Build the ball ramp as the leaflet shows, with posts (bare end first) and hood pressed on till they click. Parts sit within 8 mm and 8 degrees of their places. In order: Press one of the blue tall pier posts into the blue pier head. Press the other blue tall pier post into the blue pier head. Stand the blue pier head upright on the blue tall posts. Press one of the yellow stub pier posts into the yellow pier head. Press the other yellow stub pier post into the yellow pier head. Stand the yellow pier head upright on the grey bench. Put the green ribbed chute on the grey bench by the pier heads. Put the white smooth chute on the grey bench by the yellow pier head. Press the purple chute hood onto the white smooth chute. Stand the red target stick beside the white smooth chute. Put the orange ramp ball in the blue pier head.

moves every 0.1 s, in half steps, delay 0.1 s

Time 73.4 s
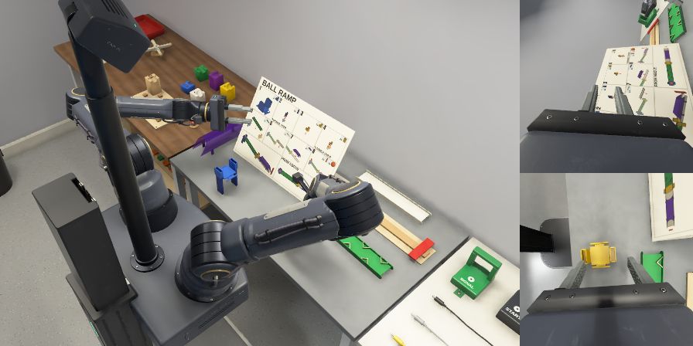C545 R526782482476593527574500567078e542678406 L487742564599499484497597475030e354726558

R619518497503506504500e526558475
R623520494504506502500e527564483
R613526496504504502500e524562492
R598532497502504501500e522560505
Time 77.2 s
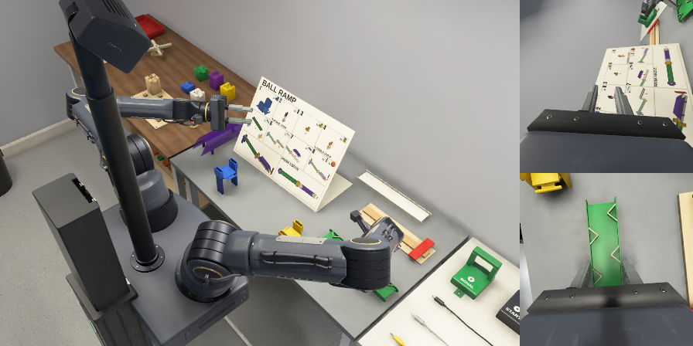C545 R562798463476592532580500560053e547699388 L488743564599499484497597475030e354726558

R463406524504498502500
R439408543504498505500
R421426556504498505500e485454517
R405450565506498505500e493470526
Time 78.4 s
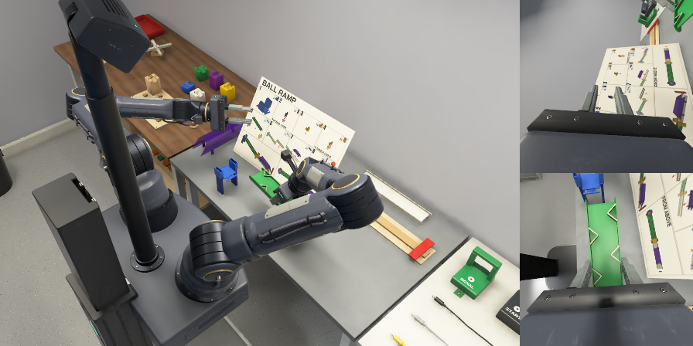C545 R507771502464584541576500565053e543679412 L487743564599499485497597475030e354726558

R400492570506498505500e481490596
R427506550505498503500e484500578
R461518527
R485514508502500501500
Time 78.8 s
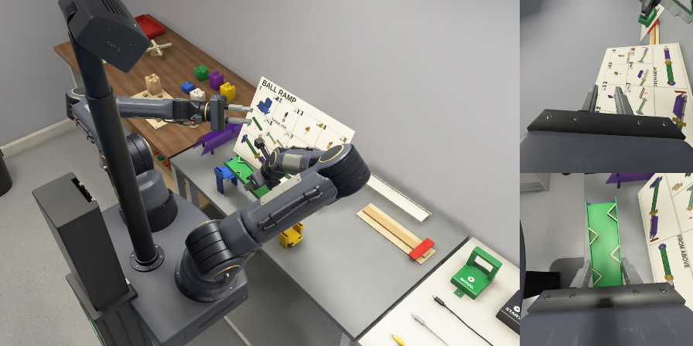C545 R489772515461581543575500566053e539677432 L487743564599499485497597475030e354726558

R496504498502500501500
hold
R501498498
hold
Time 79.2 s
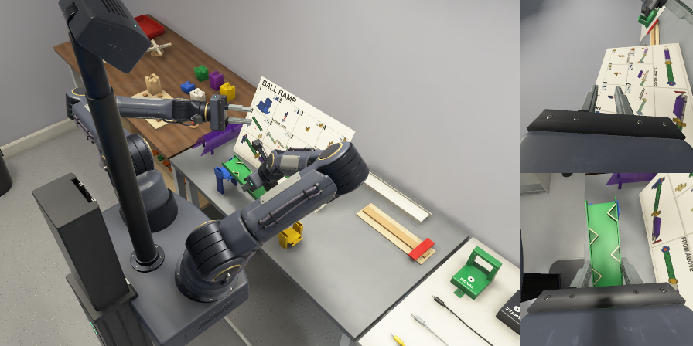C545 R488773516461581544575500566053e539678435 L487743564599499484497597475030e354726558

hold
hold
R500512496504500502500
R501526494506498505500
R504534493506498505500
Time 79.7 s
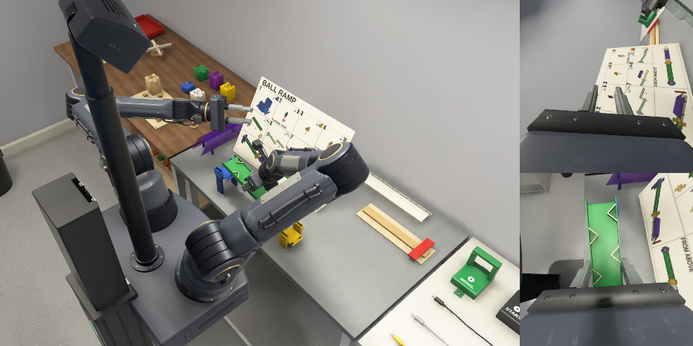C545 R488774516460580545575500566053e539679435 L487743564599499484497597475030e354726558

R503536495
R500536496
R500534496497500496500
R502528496494502495500
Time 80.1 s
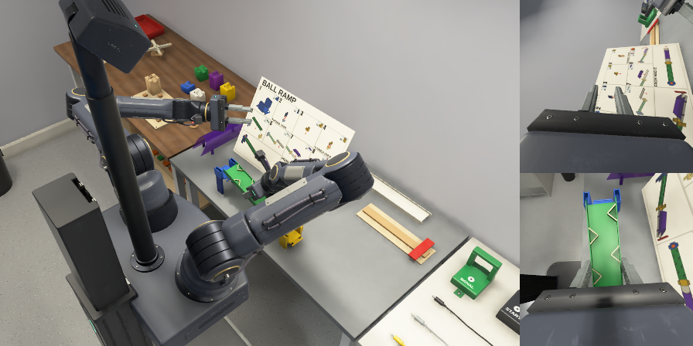C545 R488782516458578547574500567053e543686436 L487743564599499485497597475030e354726558

R501522498494502495500
R498516499496500495500
R498512499496500495500
R499508497
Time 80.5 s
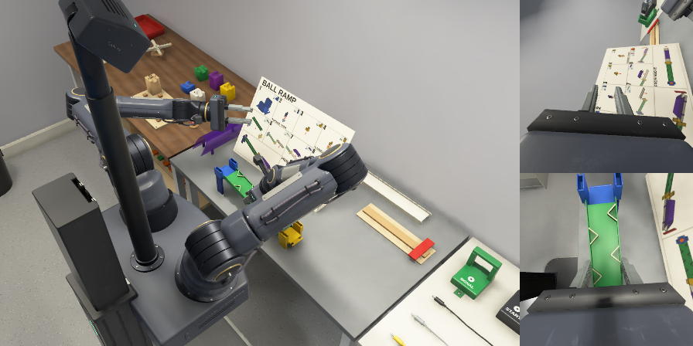C545 R488788516461581544574500567053e540685443 L487743564599499485497597475030e354726558

R499504497497500496500
hold
R501500498500500500500
hold
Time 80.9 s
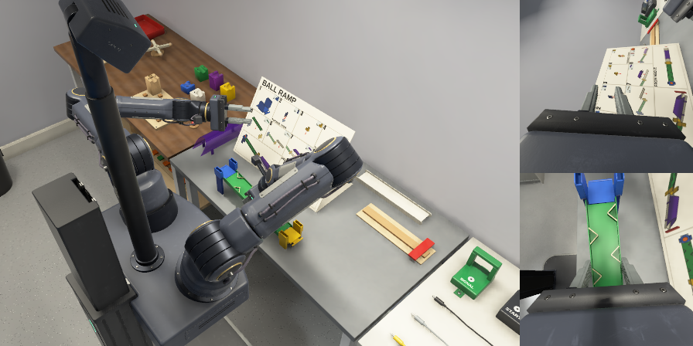C545 R488789516463583542574500567053e538683446 L487743564599499484497597475030e354726558

R499498497
R499498497500500500517
hold
hold
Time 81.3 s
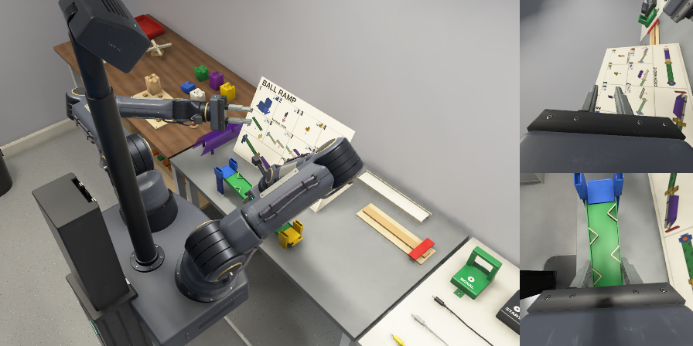C545 R488790516463583542575500567053e538684445 L487743564599499484497597475030e354726558

R499498497
hold
hold
R500496496
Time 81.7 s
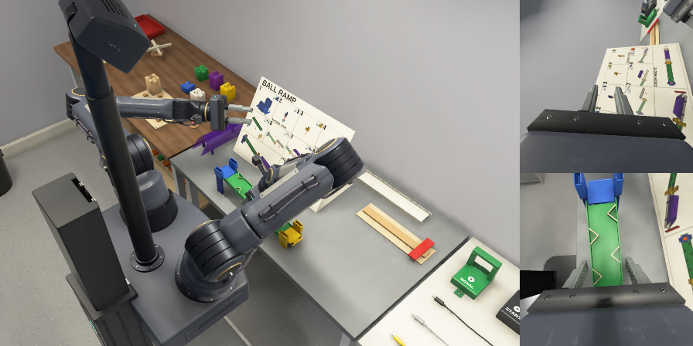C545 R488790516462583542575500567070e538684445 L487743564599499484497597475030e354726558

R504478493
R511458488500500500508
R538452479e519490433
R567458472498504499500e529502414
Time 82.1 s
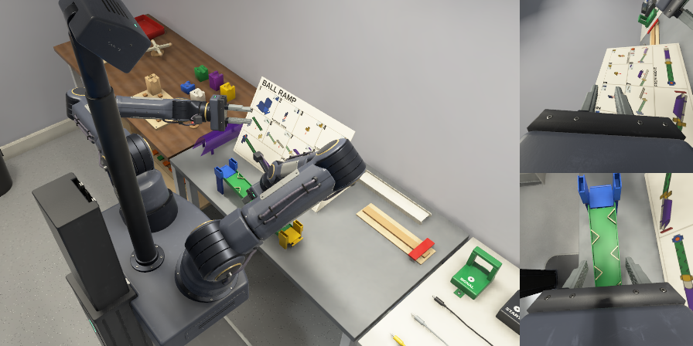C545 R490784514463583542574500567070e539681441 L487743564599499484497597475030e354726558

R597476465496508498500e531514410
R615494461495508497500e528522415
R624504461494508495500e522526423
R624504461494510495500
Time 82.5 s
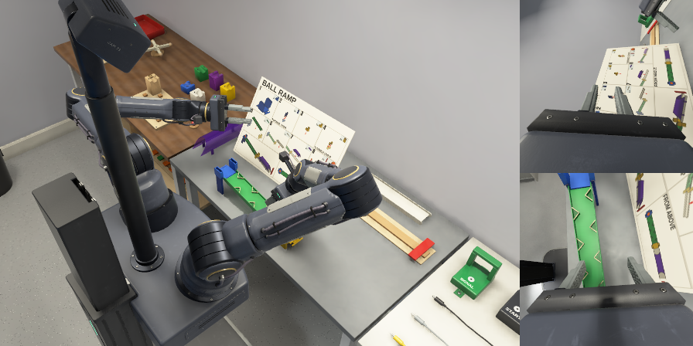C545 R513780506466585541578501563078e545683422 L487743564599499484497597475030e354726558

R620504461495510497500
R619504463495510497500
R620504461496510495500e510524464
R621504462496510495500e509526471
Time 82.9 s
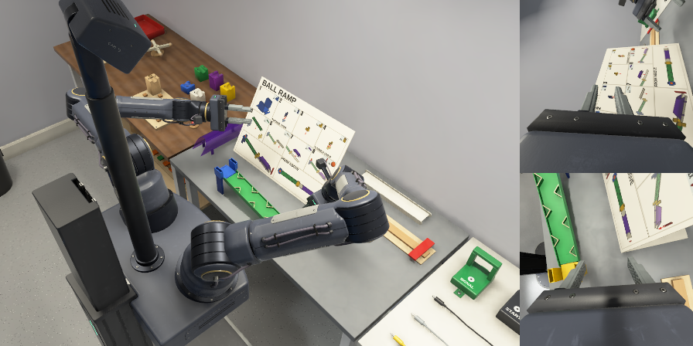C545 R539781498472587540582501557078e547688410 L487742564599499484497597475030e354726558

R624504461494510495500e507524481
R619506463494510495500e509528491
R620510464494510495500e513536498
R614518463495508497500e514540507
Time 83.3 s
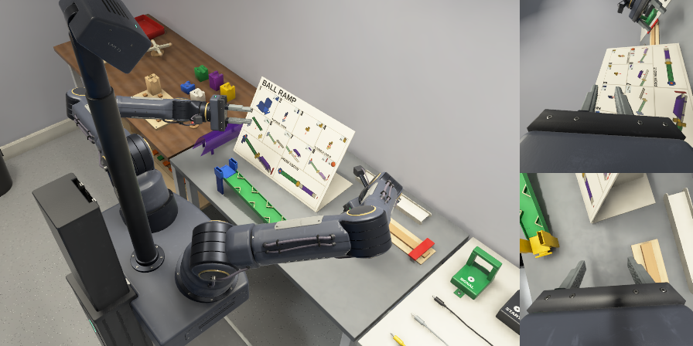C545 R567782490478590538587501550078e549694404 L487743564599499485497597475030e354726558

R595522469496506495500e513538514
R565524480497506496500
R532514490
R509504496
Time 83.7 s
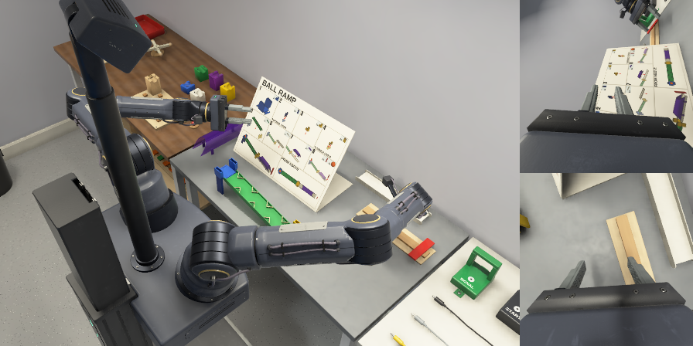C545 R586787484481591536589501546078e552702406 L487743564599499485497597475030e354726558

hold
hold
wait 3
R497498501
hold
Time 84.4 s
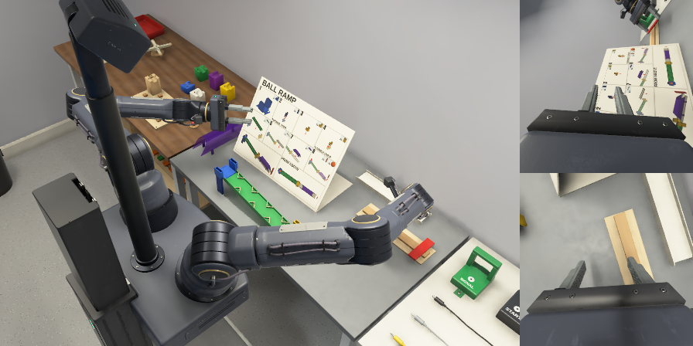C545 R586787484481591536589500546078e552703406 L487743564599499484497597475030e354726558

hold
hold
B502498505
B509491518
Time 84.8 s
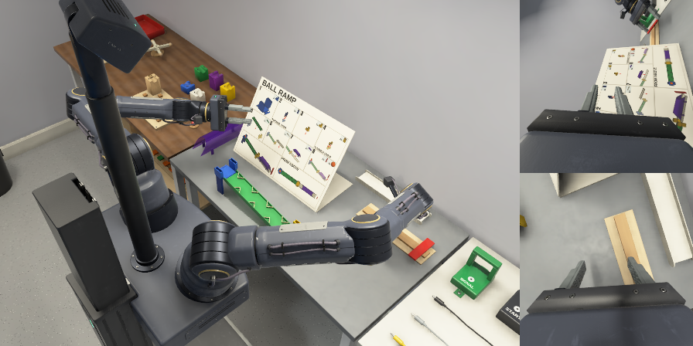C545 R586787484481591536589500546078e552703407 L487742564599499485497597475030e354726558

B518481536
R505502498 B525475549
B528472556
B527473554
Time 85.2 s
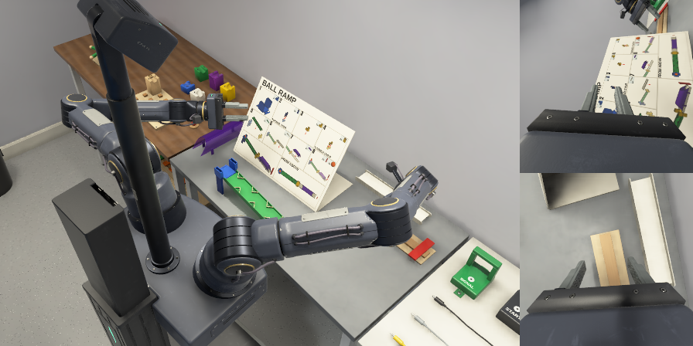C545 R592787502477591534583500556078e565703419 L485743570600499496500597475030e353726550

B524476547
B516484531
hold
hold
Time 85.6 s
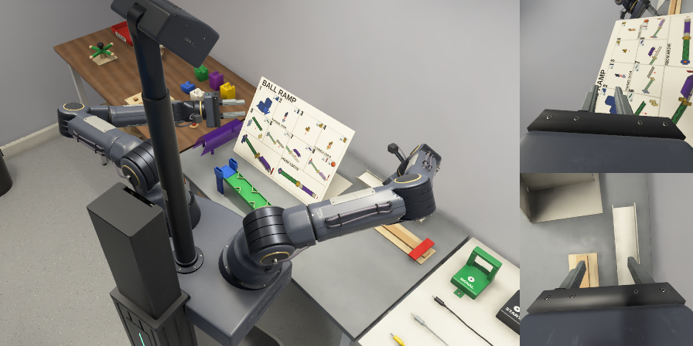C545 R597788521473591531575500566078e581703437 L482743575600499508503597475030e353726538

hold
hold
hold
hold
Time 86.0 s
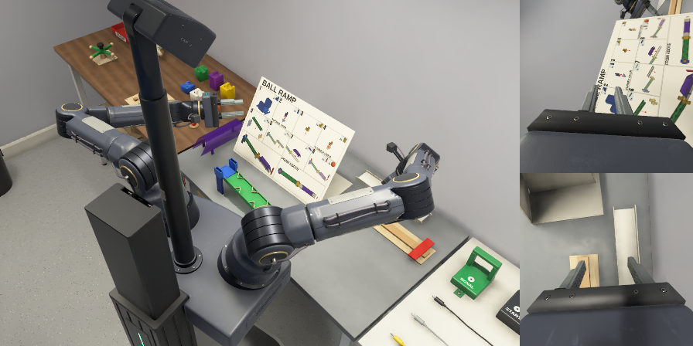C545 R596787521473591531576500565078e581703437 L481743575600499508503597475030e353726537

hold
R503498503
R525500530
R542504555
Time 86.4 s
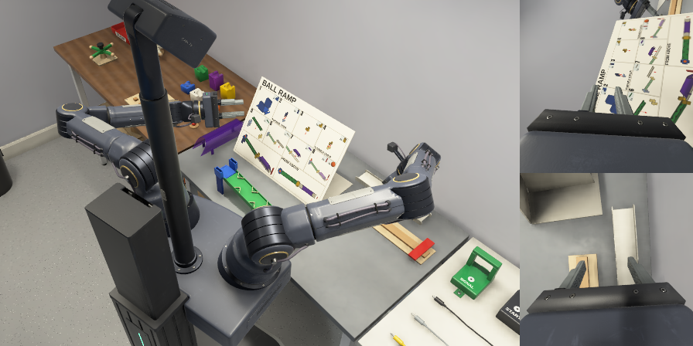C545 R597787522473591531576500565078e581703437 L481742575600499508503597475030e353726538

R533524553
R516540533
R504530514
R500506503
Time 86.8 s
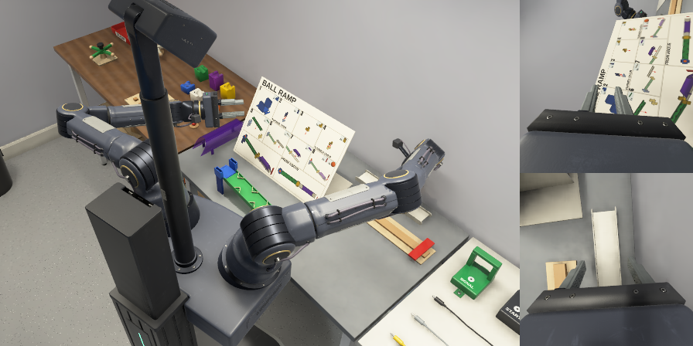C545 R603793531473591531575501566078e580713450 L481743575600499508503597475030e353726538

hold
hold
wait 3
R497524500
R495546503
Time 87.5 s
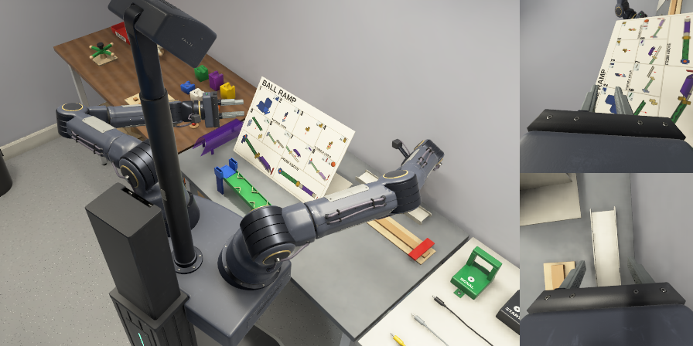C545 R603793532473591531576500565078e579714451 L481743575600499508503597475030e353726538

R495542503498500499500
R497520500500500497460
R498508499501500498460
R500502497500500500460
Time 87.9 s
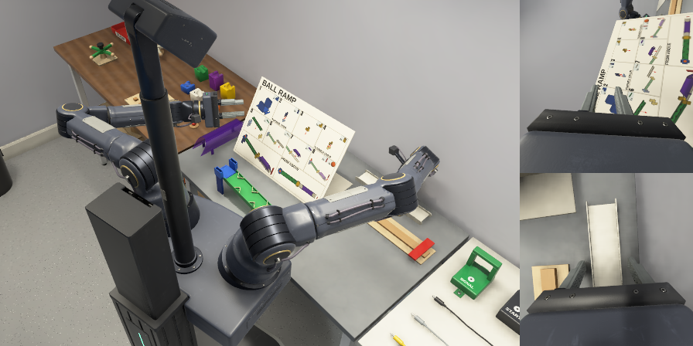C545 R602801533474592531576500566078e579718453 L481743575600499508503597475030e353726538

R498498499500500500460
R498498499500500500460
R500498497500502500490
R500494497500500500490
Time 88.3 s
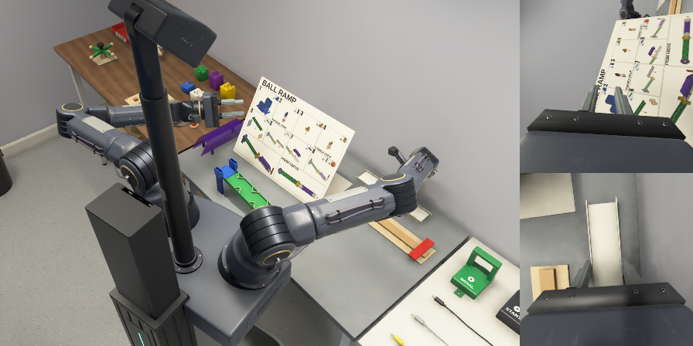C545 R602802533474592531576500566053e579718453 L481743575600499508503597475030e353726538

R500478494500500500490e502494489
R503458487
R518444455
R526438425
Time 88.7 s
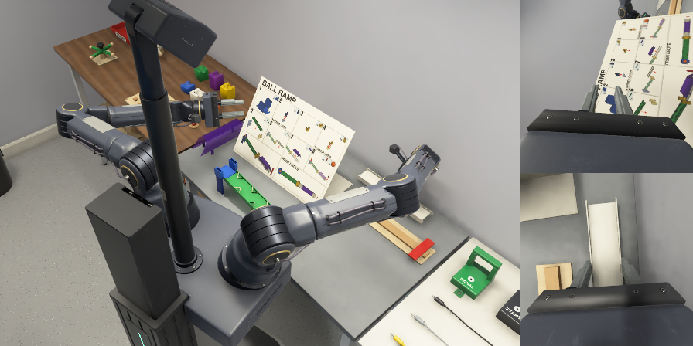C545 R603798531474592531576500565053e580716450 L481743575600499508503597475030e353726538

R501448405
R465460397
R432468401502498501500e492428397
R415468409502496501500e482432405
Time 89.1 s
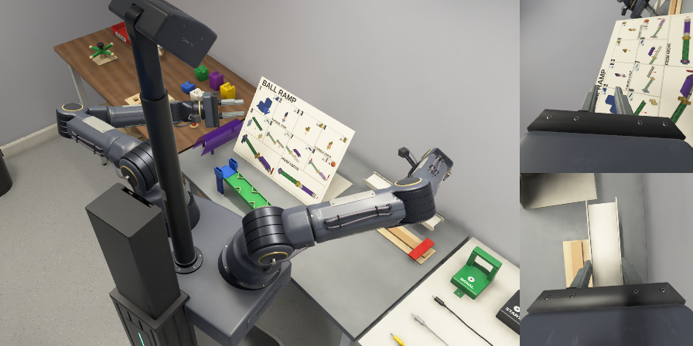C545 R603786512474592531576499565053e581702432 L481742575600499508503597475030e353726537

R406464423502492504500e473436421
R405460435503488505500e470442437
R420464454502488504500e474456454
R441472470502490504500
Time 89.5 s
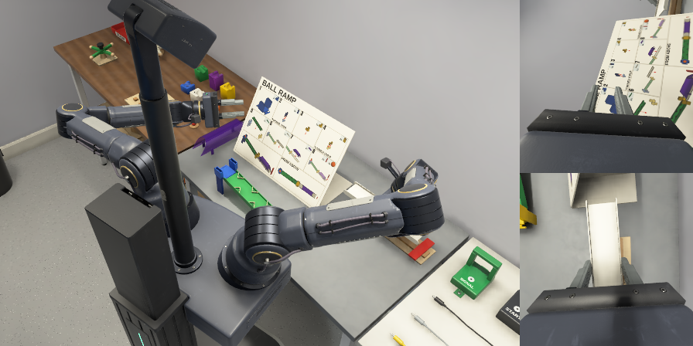C545 R583779495471591531573499569053e576687413 L481742575600499508503597475030e353726538

R472486486
R490496496
R498498499
hold
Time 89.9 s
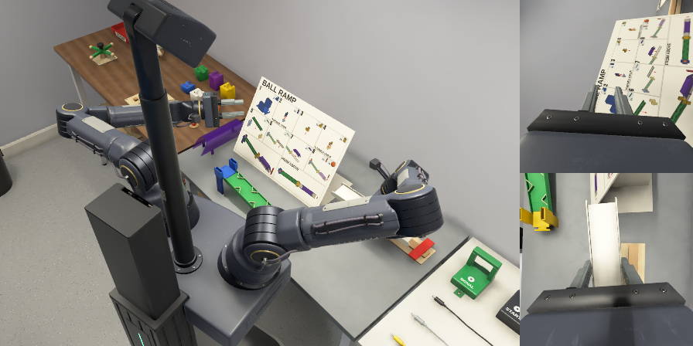C545 R575775491468590530569500572053e573682409 L481743575600499508503597475030e353726538

hold
hold
B496502496
B486508483
B473516467
